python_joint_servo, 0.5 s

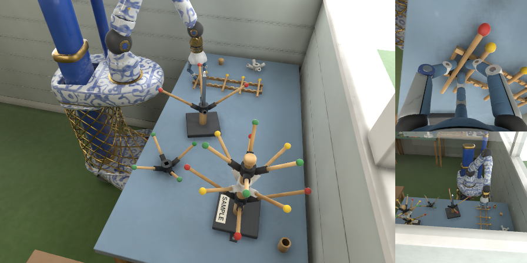R joints -44 26 -28 131 27 23 4, 401 108 23, 8 -1 -100, 98 -17 8, 21, tips 0 -19 146, 15 9 147, -16 9 147. Torso joints 457. Base. Camera 469 -1070 819, -4 70 -71, 100 7 1
arm.servo_j([-0.770, 0.460, -0.496, 2.291, 0.470, 0.405, 0.066])
arm.gripper.move(0.021)
arm.move_thumb(0.000, -0.019, 0.146)
arm.move_index(0.015, 0.009, 0.147)
arm.move_middle(-0.016, 0.009, 0.147)
torso.move(0.457)
base.move(0.000, 0.000, 0.000)

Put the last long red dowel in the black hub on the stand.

arm.servo_j([-0.769, 0.459, -0.495, 2.292, 0.471, 0.404, 0.065])
arm.gripper.move(0.011)
arm.move_thumb(0.000, -0.016, 0.147)
arm.move_index(0.011, 0.006, 0.147)
arm.move_middle(-0.012, 0.006, 0.147)
